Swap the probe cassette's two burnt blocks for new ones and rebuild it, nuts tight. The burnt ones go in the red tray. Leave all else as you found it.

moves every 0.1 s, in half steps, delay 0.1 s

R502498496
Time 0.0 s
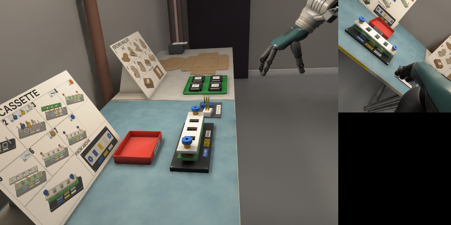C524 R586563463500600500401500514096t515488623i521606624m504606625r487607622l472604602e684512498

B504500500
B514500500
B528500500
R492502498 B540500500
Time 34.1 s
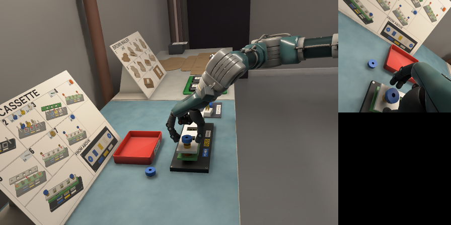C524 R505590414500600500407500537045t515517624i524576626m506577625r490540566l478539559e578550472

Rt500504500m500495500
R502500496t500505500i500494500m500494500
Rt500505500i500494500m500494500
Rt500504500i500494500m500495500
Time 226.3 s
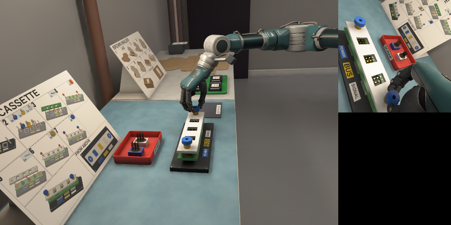C524 R515591466500600500407500462020t508527624i524560625m507565626r490541557l479541552e615546500

R501498503502546501500e505492503
R501498498500482500500t517523493m499484493r500502499
hold
R501498498500484500500t518523493i498492497m498484493
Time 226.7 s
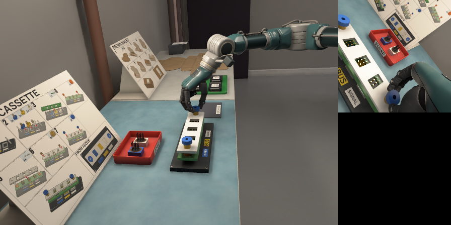C524 R515591466500600499405500470019t508528624i524560625m507565626r490543556l478542551e616545501

hold
hold
Rt509513497i498495498m500492497
R501496498t501501500i499500500m501499500
Rt500499500i500501500m501501500
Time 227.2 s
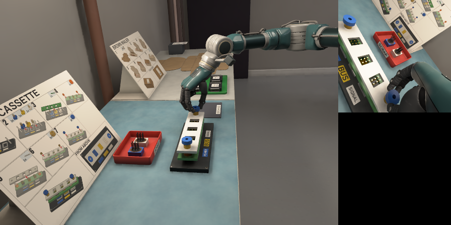C524 R515591466500600500405500469020t509527624i525560625m506565626r490543556l478542551e616545501

Rt500499500i500502500m500501500
Rt501499500i500502500m500502500
Rt501498500i500503500m500503500
Rt503493500i500510500m500507499r500499502l500499502
R504494497t504492500i499511500m500508499r500498506l501498505
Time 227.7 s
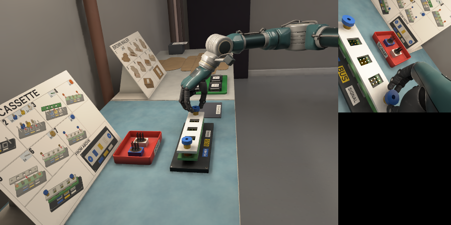C524 R515591467500600499405500470026t509524624i525564625m506568627r490543556l478542551e616545501

R504482497t504496500r500499504l500499504
R504462497t503499500r500497504
R508438497r500498504l500500502
R516422495
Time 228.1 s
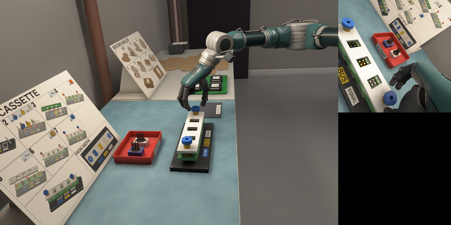C524 R515587466500600500405500470042t514518624i524575625m506575626r490541561l478540555e616544501

R528422494m500499500
R533434492r500501502l500500502
R530452493
R521472493502500501500
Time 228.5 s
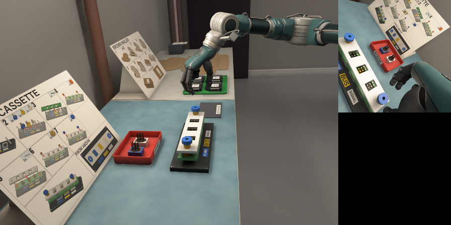C524 R520572466500600499405500470042t514518624i524575625m506575626r490540565l478540557e618540502

R512488495l501499501
hold
hold
hold
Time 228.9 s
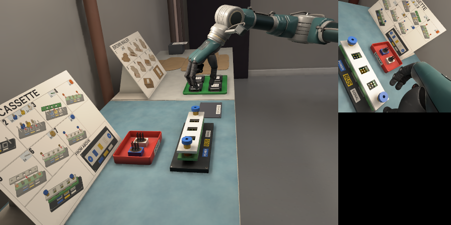C524 R523569465500600500405500470041t514518624i524575625m506574625r490540566l479539559e620539503

hold
hold
hold
hold
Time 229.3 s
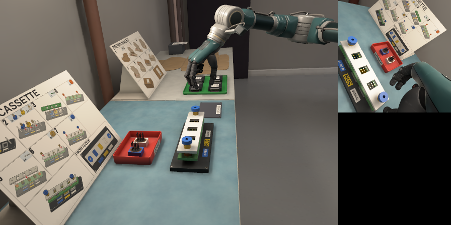C524 R523569465500600500405500470041t514518624i524575625m506574626r490540566l479539559e620539503

hold
hold
hold
hold
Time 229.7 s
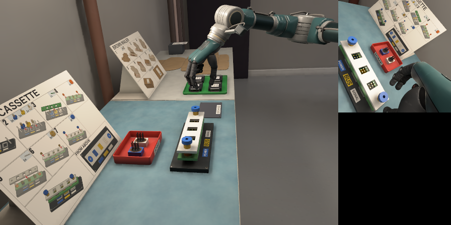C524 R523569465500600500405500470041t514518624i524575625m506574626r490540566l479539559e620539503

done
